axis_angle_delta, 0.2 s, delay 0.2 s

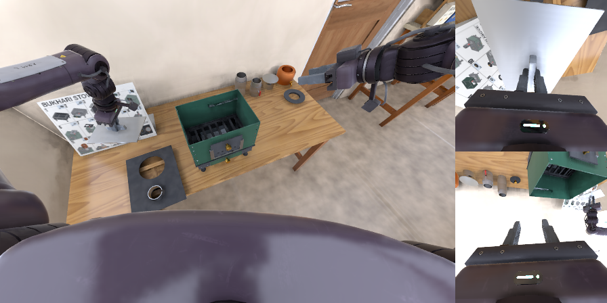R 534 -207 490, 58 59 -57, -71 70 0, 45. L 518 503 245, -4 34 -94, -100 -6 2, 12. Base. Camera 123 4 755, 50 2 -87, 4 -100 0

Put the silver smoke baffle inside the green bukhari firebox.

right position: 0.0 -0.1 0.0
left position: 4.0 -7.4 5.6; rotation: -0.11 0.04 -0.99 10.1; gripper: 0.0
base: 0.0 0.0 0.0
